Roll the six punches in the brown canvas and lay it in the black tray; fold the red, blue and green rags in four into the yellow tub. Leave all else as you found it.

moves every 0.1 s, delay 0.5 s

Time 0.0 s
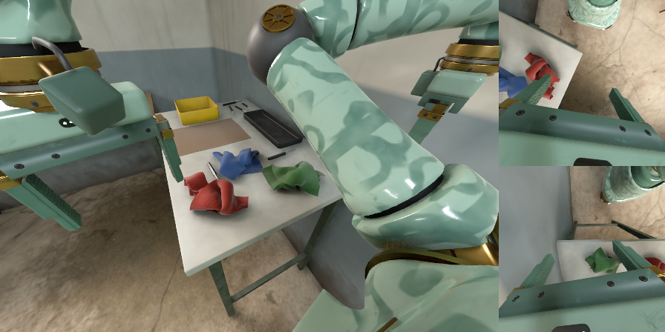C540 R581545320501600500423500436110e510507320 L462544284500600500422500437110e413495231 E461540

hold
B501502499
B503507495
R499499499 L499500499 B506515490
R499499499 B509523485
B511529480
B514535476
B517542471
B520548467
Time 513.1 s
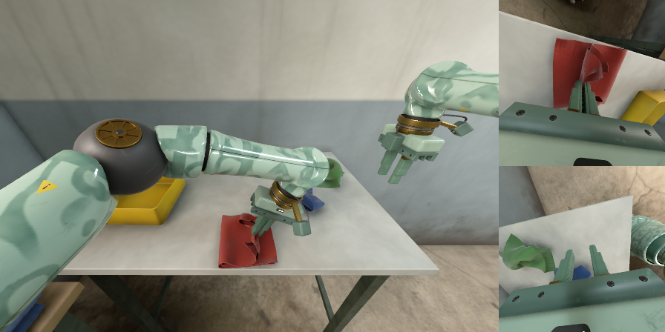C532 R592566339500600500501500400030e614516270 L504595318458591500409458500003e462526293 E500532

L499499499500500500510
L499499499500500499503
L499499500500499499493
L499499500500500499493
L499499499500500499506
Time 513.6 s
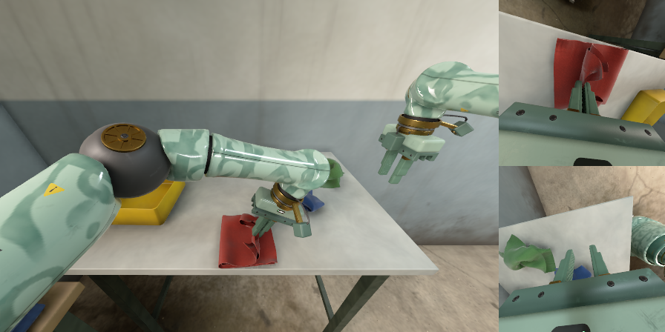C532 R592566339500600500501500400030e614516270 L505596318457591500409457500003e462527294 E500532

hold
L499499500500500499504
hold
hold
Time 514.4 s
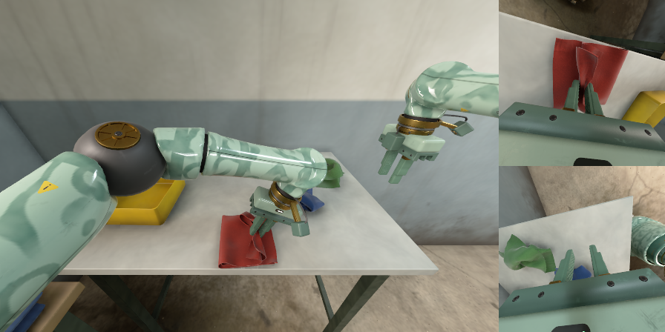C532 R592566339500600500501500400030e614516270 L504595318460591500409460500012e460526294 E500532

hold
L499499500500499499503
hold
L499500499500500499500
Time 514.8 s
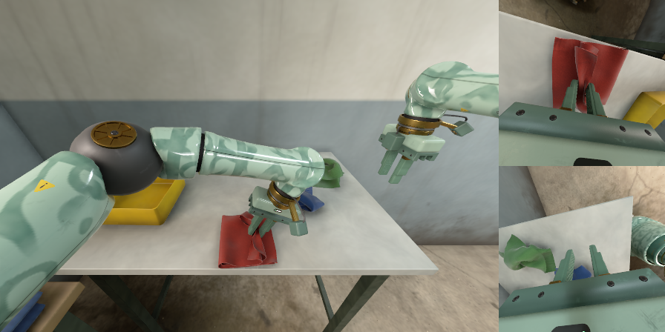C532 R592566339500600500501500400030e614516270 L504595318461592500408461500017e459526295 E500532

hold
hold
L500499500
hold
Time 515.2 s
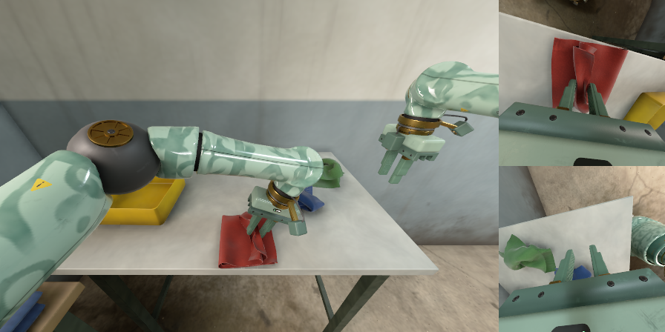C532 R592566339500600500501500400030e614516270 L504595318462592500408462500023e458526295 E500532

hold
hold
hold
L501499499500500499500
L502500499500500498497
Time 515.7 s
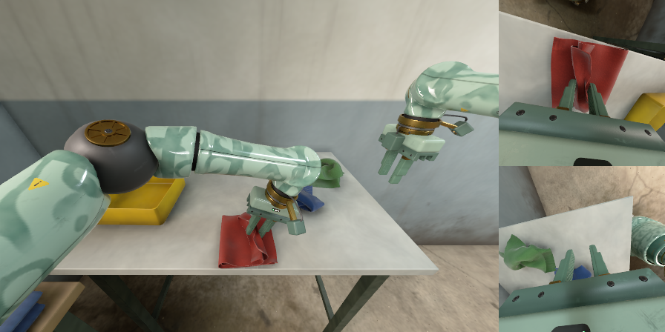C532 R592566339500600500501500400030e614516270 L503595318463593499407463500023e458526295 E500532

L503500499500500497496
L504500499500500495500
L505500499501500494500
L505501500501500494500
L506501500500500494500
L507501499500500493500
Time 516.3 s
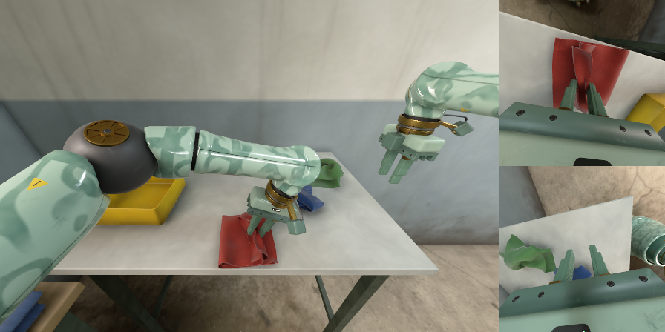C532 R592566339500600500501500400030e614516270 L504596318464593499407464500019e457526295 E500532

L507501499500500493500
L509501499500500493497
L510501500500500493500
L511501500500500493500
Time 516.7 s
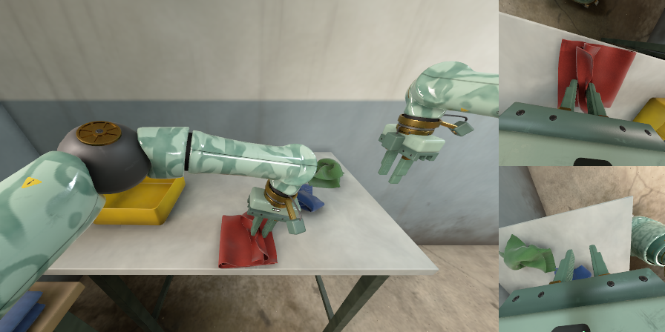C532 R592566339500600500501500400030e614516270 L506596318472596500404472500019e454527296 E500532

L512501499500500494500
L513501499500500494500
L516501499501500495500
L517500499501500496500
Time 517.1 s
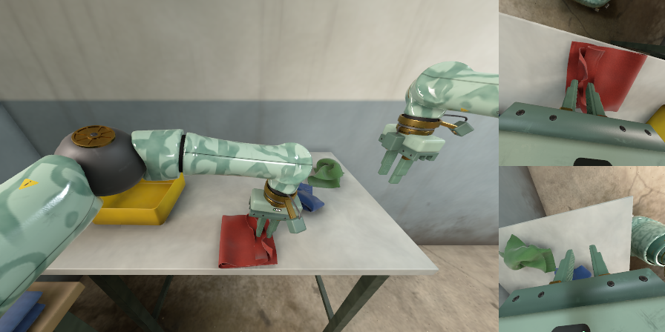C532 R592566339500600500501500400030e614516270 L510597318482598500402482500016e452529297 E500532

L513495499500500496500
L509490499500500496500
L504486499500500497500
L501483498500500497500
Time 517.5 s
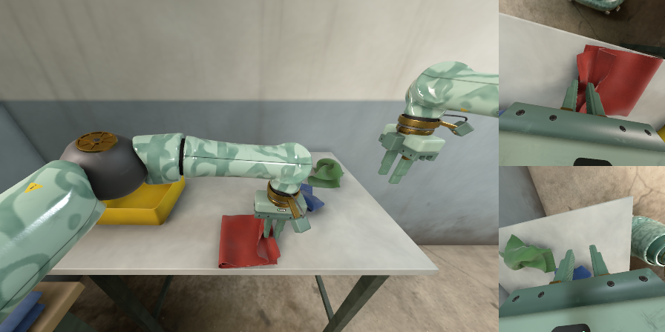C532 R592566339500600500501500400030e614516270 L515597318491600500400491499016e451531297 E500532

L497484498500500497500
L493486498500500498504
L488489497
L485491496500500500505
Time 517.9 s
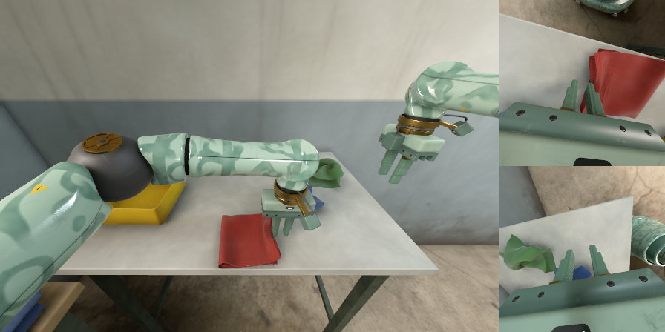C532 R592566339500600500501500400030e614516270 L521595318497600500400497499016e453531297 E500532

L483491496
L483491496500500500503
L483492496
L484492496500500500503
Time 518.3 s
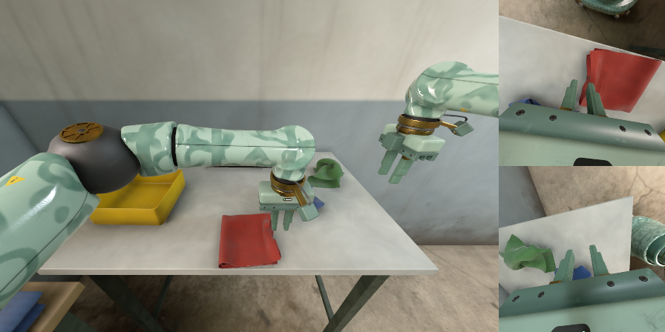C532 R592566339500600500501500400030e614516270 L519588317500600500400500500020e450528297 E500532

L486493496
L487494496
L490495498
L494496498
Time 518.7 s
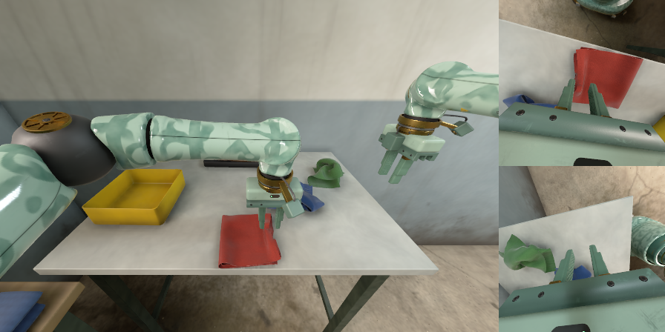C532 R592566339500600500501500400030e614516270 L512585316500600501400500500026e442525297 E500532

L497498499
hold
hold
L497501500
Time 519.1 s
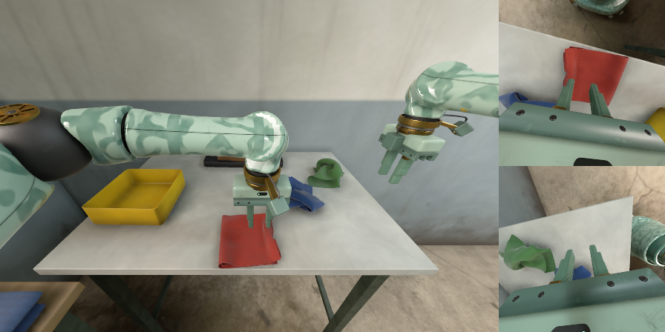C532 R592566339500600500501500400030e614516270 L506582314500600501400500500029e436522296 E500532

L493503501499500499504
L487505502499499498500
L482507503500499497503
L478509504500498497500
L476510504500498496503
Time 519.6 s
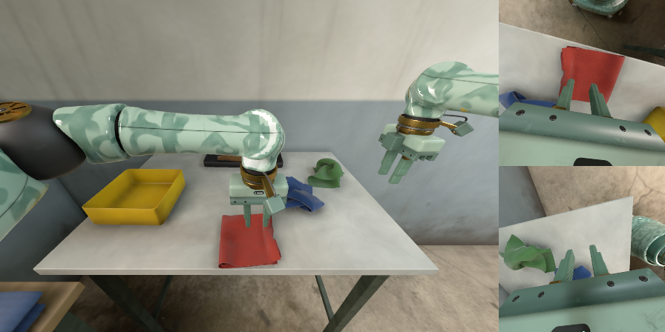C532 R592566339500600500501500400030e614516270 L504582314500600501400500500029e434522296 E500532

L474511504500498496500
L474512504500498497500
L478513504500498497500
L483516503
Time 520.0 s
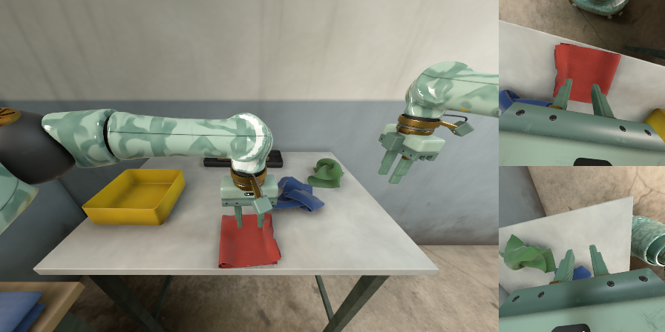C532 R592566339500600500501500400030e614516270 L499584315503600500400503499036e428524296 E500532

L490519502500499499500
L496520500500499499503
L499515499e497514501
L500510499
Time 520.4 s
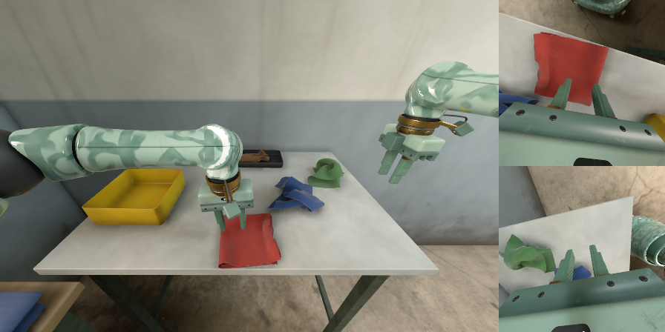C532 R592566339500600500501500400030e614516270 L489589317508600500400508495039e416529294 E500532

hold
hold
hold
L500500499
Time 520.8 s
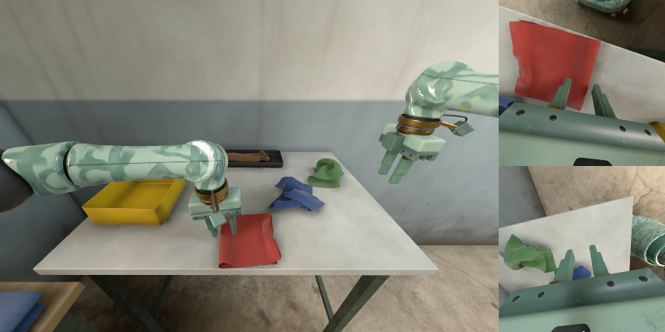C532 R592566339500600500501500400030e614516270 L484597319511599500401511494042e410535293 E500532

L500502500
L500502500
L500502499
L500502499
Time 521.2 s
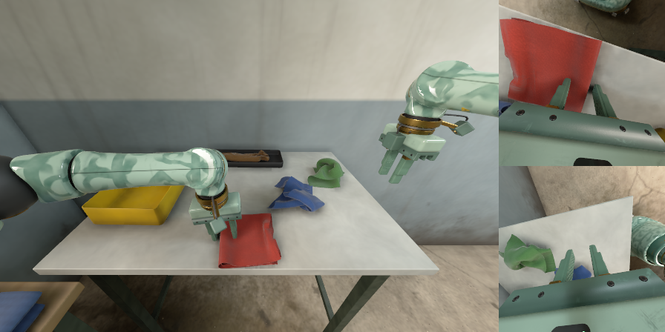C532 R592566339500600500501500400030e614516270 L484599318511599500401511494042e410537294 E500532

L500502499
L501503499500500500496
hold
L503502500500500498495
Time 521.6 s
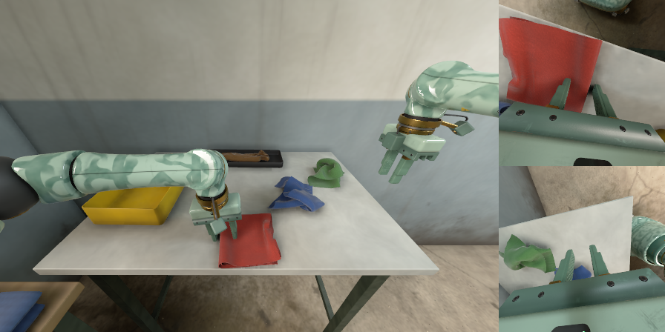C532 R592566339500600500501500400030e614516270 L484600318511599500401511494042e410538294 E500532

hold
L504502500500500497495
L504501500
L504501500500501497496
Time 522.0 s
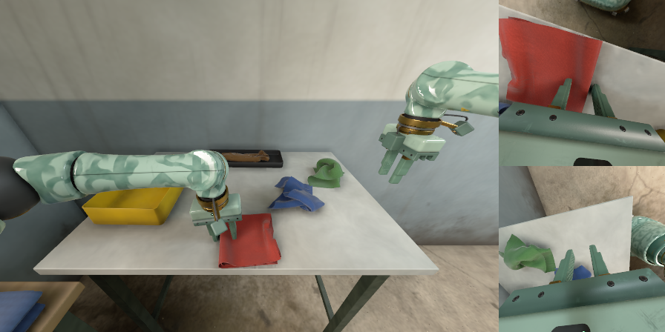C532 R592566339500600500501500400030e614516270 L484600319511599501401511494039e410538294 E500532

L505501500500501497500
L504501500500500496493
L504502500500500496500
L503501500500500496497
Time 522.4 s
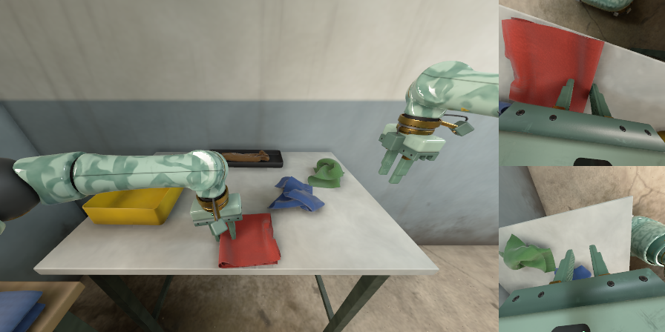C532 R592566339500600500501500400030e614516270 L485600319513599501401513493030e410538294 E500532

L504501500500500496500
L504501500500500495494
L504501500501500495500
L503501500501500496496
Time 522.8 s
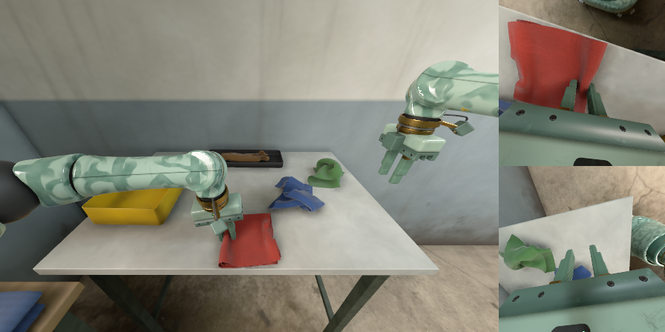C532 R592566339500600500501500400030e614516270 L486600319516599501402516494021e409539294 E500532

L503501500
L504501500500500499495
L504501500
L504500500500500500495
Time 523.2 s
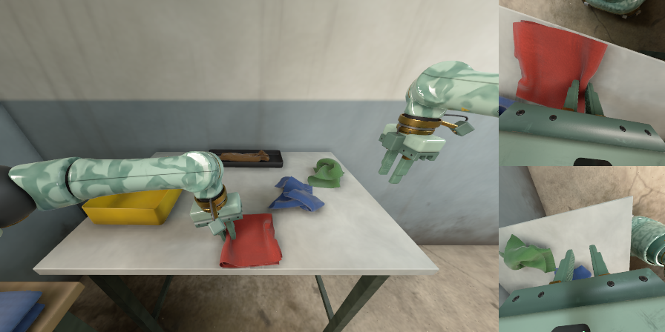C532 R592566339500600500501500400030e614516270 L487600319522598501403522494013e408541293 E500532

L504500500500500500495
L503500500500500500495
L502500500500500499495
L501501500500500499495
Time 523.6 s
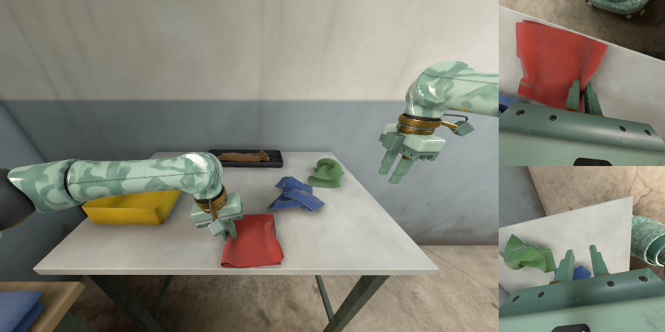C532 R592566339500600500501500400030e614516270 L488600319524597501403524494011e407542293 E500532

hold
hold
hold
hold
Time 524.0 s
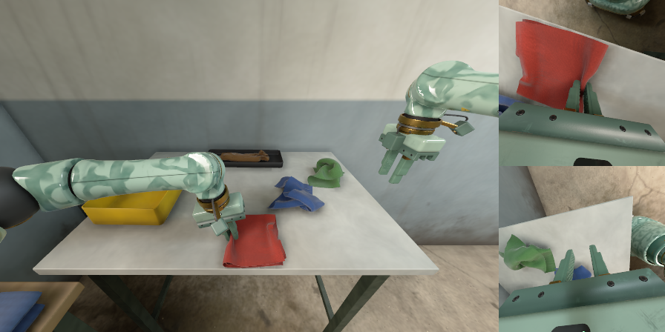C532 R592566339500600500501500400030e614516270 L489600319524597501403524494008e408542293 E500532

hold
L499499500500500501500
L499497500500501502500
L498495500500501503500
L497492500500501504500
L496488500500502505500
L495487499500502505500
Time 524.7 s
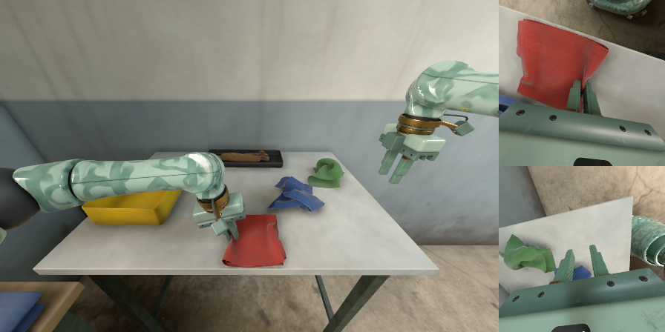C532 R592566339500600500501500400030e614516270 L489600319524597501403524494007e408542293 E500532

L495487500500502505500
L496487500500502505500
L497488500500502505490
L497490500500501504500
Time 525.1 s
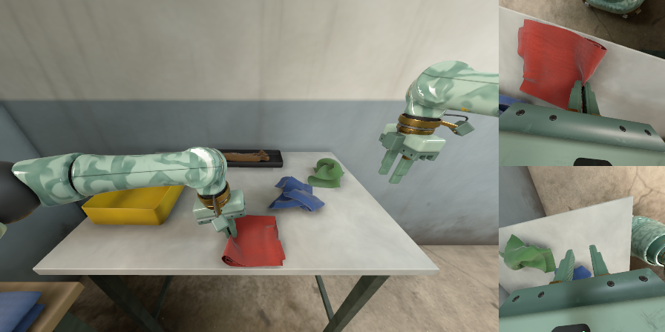C532 R592566339500600500501500400030e614516270 L488597319520598501402520495004e409540294 E500532

L497492499500501503500
L498494499500501502500
hold
hold
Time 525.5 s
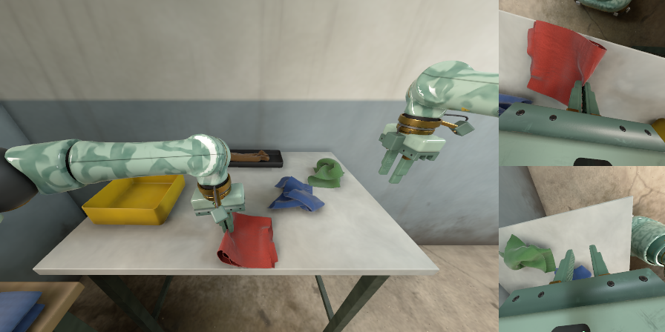C532 R592566339500600500501500400030e614516270 L487592319512599500401512498004e411534294 E500532

hold
hold
hold
hold
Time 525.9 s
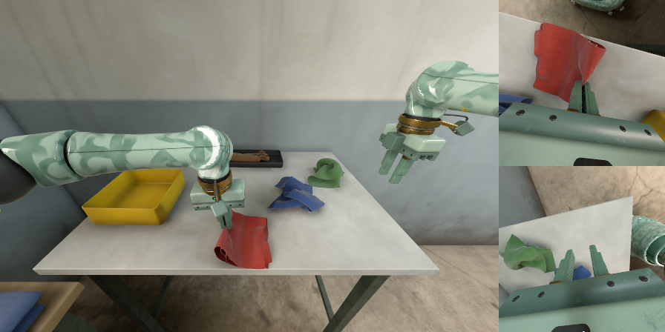C532 R592566339500600500501500400030e614516270 L486589319509600500400509500003e413531294 E500532

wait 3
L499500500
L498502500500500499500
L497504499500500497500
L496505499500500496500
L495506499500500496500
L495507499500500495500
L495508499501500495500
L495508498501500495500
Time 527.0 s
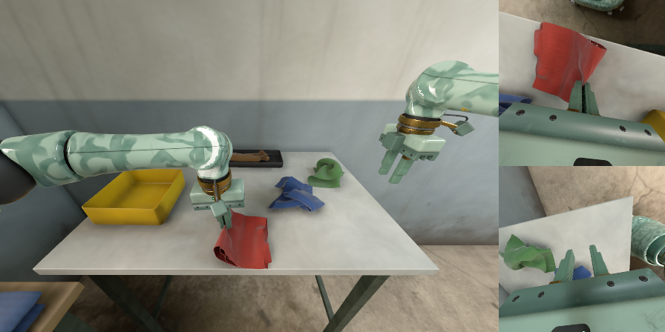C532 R592566339500600500501500400030e614516270 L485590319509600500400509500003e412531294 E500532

L495508498500500495500
L496507499500500496500
L497506499500500497500
L499503499500500498500
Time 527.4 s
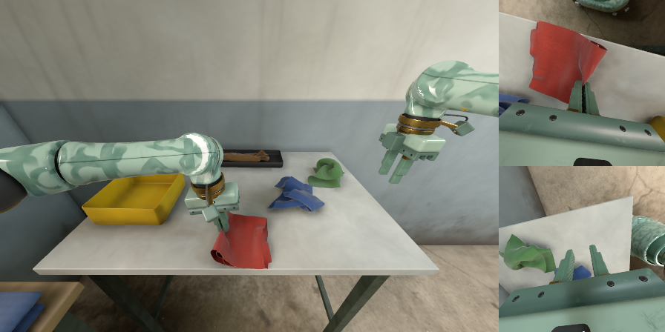C532 R592566339500600500501500400030e614516270 L483593319515599500401515500003e407535292 E500532

hold
L500501500
hold
L500500499
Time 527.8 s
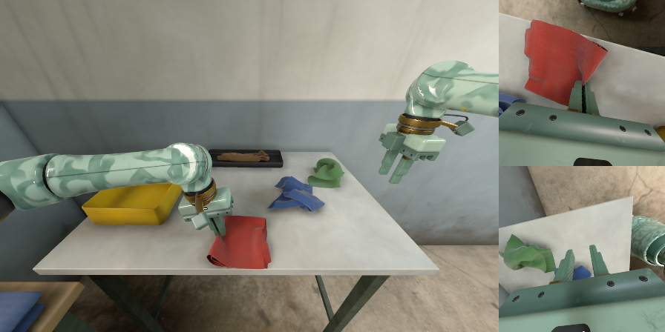C532 R592566339500600500501500400030e614516270 L481596319522598500402522500003e402540290 E500532

hold
hold
hold
L500499500500500500510
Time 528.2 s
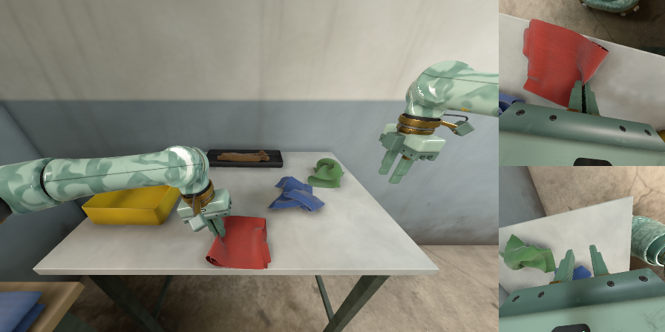C532 R592566339500600500501500400030e614516270 L481597319524597500403524500003e401541290 E500532

L499499499500500501504
L499499499500501501505
L499499499500501501500
L499498499500500501511
L499498499500500502500
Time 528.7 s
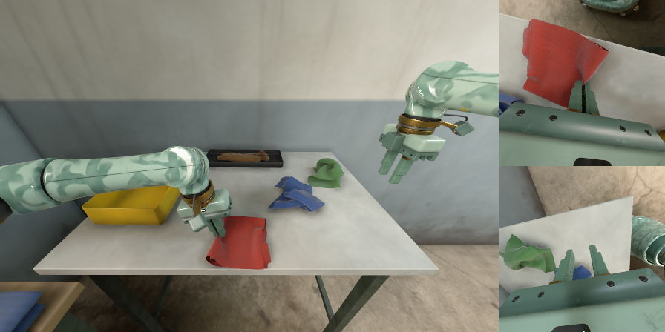C532 R592566339500600500501500400030e614516270 L481597319524597500403524500003e401541290 E500532

L499498499500500502505
L499497500500500502500
L498496500500500502505
L499496499500500502500
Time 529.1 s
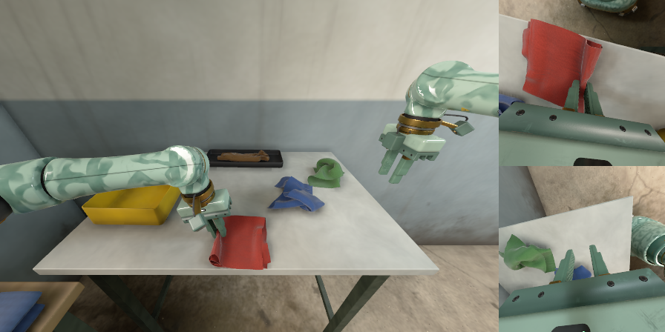C532 R592566339500600500501500400030e614516270 L481597318523597500403523500012e402541290 E500532

L499497499500500502504
L499497500500500503500
L499496500500500503505
L499496499500500502500
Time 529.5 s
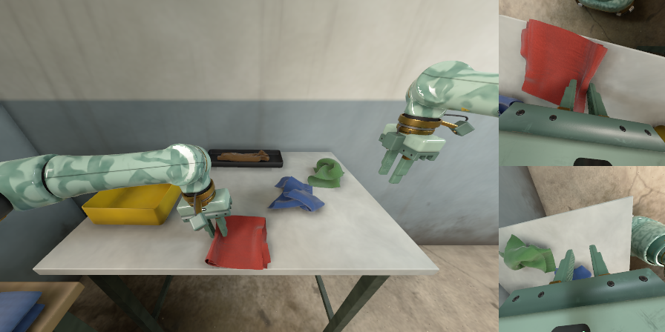C532 R592566339500600500501500400030e614516270 L480596318520598500402520500021e403539290 E500532

L500497499500500502505
L502497499500500502500
L503497500500500502506
L504498500
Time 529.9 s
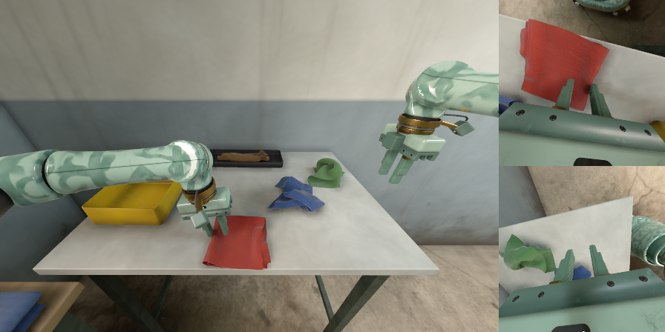C532 R592566339500600500501500400030e614516270 L480595318516599500401516500030e404537291 E500532

L504498499500500501506
L504498499500500502500
L504497500500500502504
L504498500
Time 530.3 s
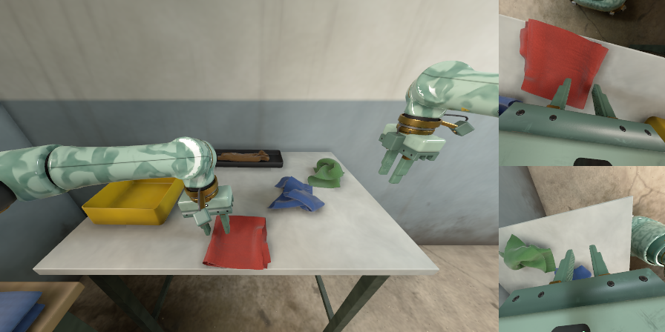C532 R592566339500600500501500400030e614516270 L480594318513599500401513500040e406535291 E500532

L502498499501500501500
L501499499
L502499499500500501500
hold
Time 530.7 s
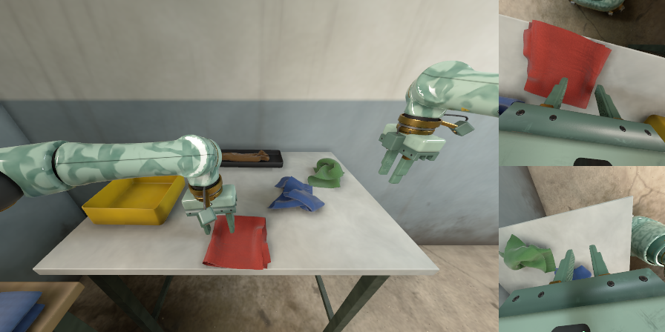C532 R592566339500600500501500400030e614516270 L482593318511599500401511500052e408534292 E500532

hold
hold
L498500498500501500503
L496502497500502500506
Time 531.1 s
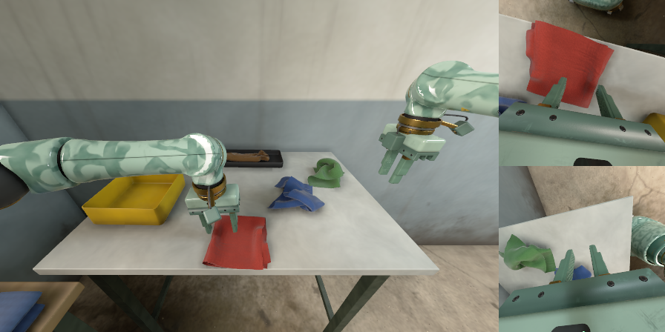C532 R592566339500600500501500400030e614516270 L483592318509600500400509500056e410533293 E500532

L494505495500503500500
L494507494501503500500
L496510495
L498512497500501501500
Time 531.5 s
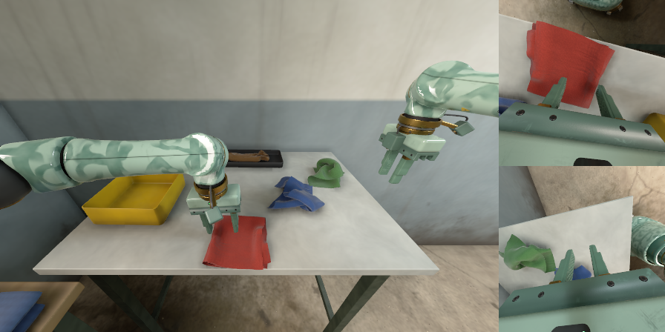C532 R592566339500600500501500400030e614516270 L483592318509600500400509500056e411533293 E500532

L500511499
L500507500
hold
L499500499
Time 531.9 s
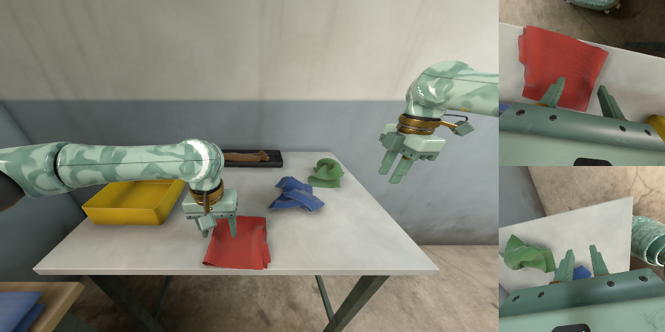C532 R592566339500600500501500400030e614516270 L481595316509600500400509504062e408534292 E500532

L500500499
hold
hold
L500500499
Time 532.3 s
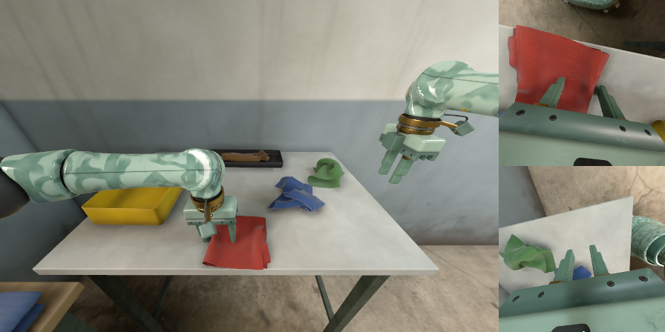C532 R592566339500600500501500400030e614516270 L481599316508600500400508505062e408537293 E500532

L500501499
L500502499
L500502500
L500502500
L500502500500500500496
L501503500500500499500
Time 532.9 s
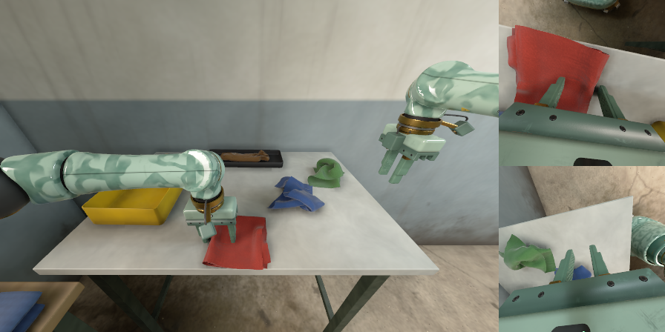C532 R592566339500600500501500400030e614516270 L481599316508600500400508505062e408537293 E500532

L502502499500500499496
L503502499
L504502499500500498496
L505501499
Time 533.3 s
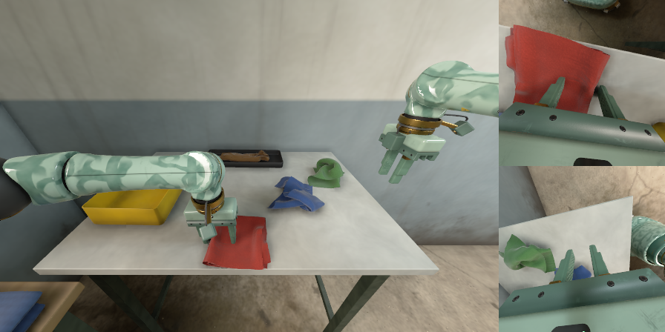C532 R592566339500600500501500400030e614516270 L481600316508600500400508505062e408538293 E500532

L504501500500500498495
L505502500500500498500
L504501500500500498494
L504501500500500497500
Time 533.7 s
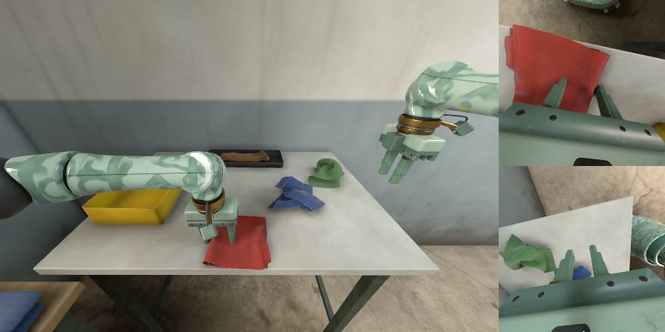C532 R592566339500600500501500400030e614516270 L481600316508600500400508505051e409537293 E500532

L504501500500500497496
L504502500
L504502500500501498496
L504501500
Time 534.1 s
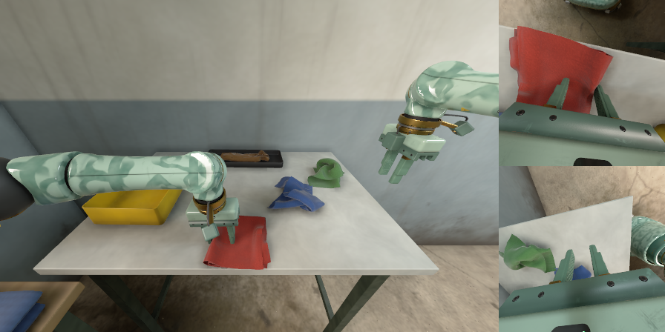C532 R592566339500600500501500400030e614516270 L482600316509600500401509505042e409538293 E500532

L504501500500500497494
L504501500500500497496
L503501499500500497497
L504501499500500497500
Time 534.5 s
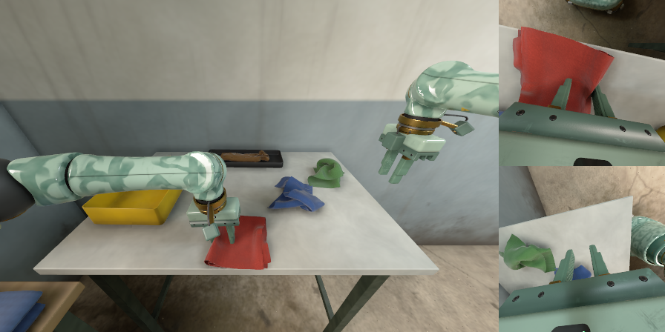C532 R592566339500600500501500400030e614516270 L483600316511599500401511505035e409538293 E500532

L504501500500500497496
L504501500500500497500
L503501500500500496494
L504501500500501496500
